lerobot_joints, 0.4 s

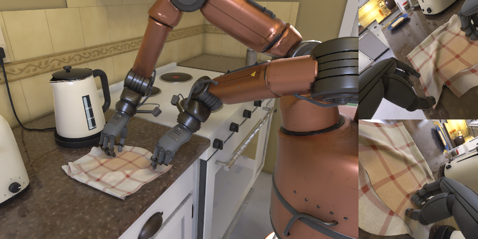R joints 52 35 -26 103 87 40 -149, 277 -596 928, 1 -12 -99, 100 0 2, 16, tips 13 25 104, 18 54 105, 4 54 105, -11 54 102. L joints -47 94 45 70 -112 66 127, 269 -432 948, -3 -29 -96, -99 11 0, 30, tips 13 -10 104, 12 -69 105, 6 -37 62, -8 -34 55. Torso joints 204. Camera 740 -81 1353, -76 -48 -43, -53 85 0
{"right_j1.pos": 51.9, "right_j2.pos": 34.6, "right_j3.pos": -26.1, "right_j4.pos": 103.2, "right_j5.pos": 87.5, "right_j6.pos": 40.4, "right_j7.pos": -148.6, "right_grip.pos": 20, "right_thumb_x.pos": 12.8, "right_thumb_y.pos": 25.0, "right_thumb_z.pos": 104.2, "right_index_x.pos": 17.7, "right_index_y.pos": 53.7, "right_index_z.pos": 105.2, "right_middle_x.pos": 3.8, "right_middle_y.pos": 53.8, "right_middle_z.pos": 105.5, "right_ring_x.pos": -10.6, "right_ring_y.pos": 54.0, "right_ring_z.pos": 102.2, "left_j1.pos": -47.5, "left_j2.pos": 94.3, "left_j3.pos": 45.5, "left_j4.pos": 69.6, "left_j5.pos": -112.2, "left_j6.pos": 66.4, "left_j7.pos": 127.2, "left_grip.pos": 37, "left_thumb_x.pos": 12.5, "left_thumb_y.pos": -10.2, "left_thumb_z.pos": 104.0, "left_index_x.pos": 12.1, "left_index_y.pos": -69.1, "left_index_z.pos": 104.9, "left_middle_x.pos": 5.6, "left_middle_y.pos": -36.6, "left_middle_z.pos": 62.5, "left_ring_x.pos": -8.3, "left_ring_y.pos": -33.8, "left_ring_z.pos": 55.5, "t1.pos": 203.8}

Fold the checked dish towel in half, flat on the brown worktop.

{"right_j1.pos": 52.0, "right_j2.pos": 34.9, "right_j3.pos": -26.0, "right_j4.pos": 103.1, "right_j5.pos": 87.6, "right_j6.pos": 40.4, "right_j7.pos": -148.6, "right_grip.pos": 20, "right_thumb_x.pos": 12.0, "right_thumb_y.pos": 25.2, "right_thumb_z.pos": 104.4, "right_index_x.pos": 16.9, "right_index_y.pos": 54.9, "right_index_z.pos": 105.4, "right_middle_x.pos": 4.0, "right_middle_y.pos": 53.5, "right_middle_z.pos": 104.8, "right_ring_x.pos": -10.6, "right_ring_y.pos": 54.4, "right_ring_z.pos": 102.1, "left_j1.pos": -47.2, "left_j2.pos": 94.7, "left_j3.pos": 45.4, "left_j4.pos": 68.8, "left_j5.pos": -112.4, "left_j6.pos": 65.0, "left_j7.pos": 125.7, "left_grip.pos": 37, "left_thumb_x.pos": 12.6, "left_thumb_y.pos": -10.3, "left_thumb_z.pos": 104.0, "left_index_x.pos": 12.0, "left_index_y.pos": -68.9, "left_index_z.pos": 104.9, "left_middle_x.pos": 5.6, "left_middle_y.pos": -36.6, "left_middle_z.pos": 62.6, "left_ring_x.pos": -8.3, "left_ring_y.pos": -33.9, "left_ring_z.pos": 55.5, "t1.pos": 203.8}
